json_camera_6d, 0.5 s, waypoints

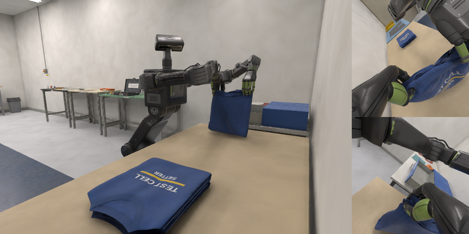R 271 -152 1380, 2 97 25, 54 -22 81, 2, tips 24 45 120, 23 67 128, 9 57 129, -13 71 122, -27 73 110. L 447 -154 1283, 3 97 25, 54 -23 81, 5, tips 17 -44 120, 21 -65 126, 4 -62 125, -12 -58 122, -28 -59 109. Base. Camera 1202, 0 -98 -21
{"right": {"position": [0.271, -0.152, 1.380], "rotation": [-0.844, -0.122, 0.523, 0.536, -0.220, 0.815], "gripper": 0.002, "thumb": [0.024, 0.045, 0.120], "index": [0.023, 0.067, 0.128], "middle": [0.009, 0.057, 0.129], "ring": [-0.013, 0.071, 0.122], "little": [-0.027, 0.073, 0.110]}, "left": {"position": [0.447, -0.154, 1.283], "rotation": [-0.842, -0.114, 0.528, 0.539, -0.230, 0.810], "gripper": 0.005, "thumb": [0.017, -0.044, 0.120], "index": [0.021, -0.065, 0.126], "middle": [0.004, -0.062, 0.125], "ring": [-0.012, -0.058, 0.122], "little": [-0.028, -0.059, 0.109]}, "base": [0.000, 0.000, 0.000]}

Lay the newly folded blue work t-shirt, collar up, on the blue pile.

{"right": {"position": [0.272, -0.153, 1.381], "rotation": [-0.844, -0.117, 0.524, 0.536, -0.226, 0.813], "gripper": 0.000, "thumb": [0.018, 0.063, 0.112], "index": [0.021, 0.056, 0.125], "middle": [0.005, 0.039, 0.120], "ring": [-0.013, 0.070, 0.122], "little": [-0.027, 0.073, 0.110]}, "left": {"position": [0.447, -0.155, 1.283], "rotation": [-0.842, -0.114, 0.527, 0.539, -0.229, 0.811], "gripper": 0.000, "thumb": [0.018, -0.062, 0.111], "index": [0.020, -0.045, 0.119], "middle": [0.004, -0.053, 0.121], "ring": [-0.012, -0.057, 0.121], "little": [-0.028, -0.058, 0.109]}, "base": [0.001, -0.028, 0.000]}
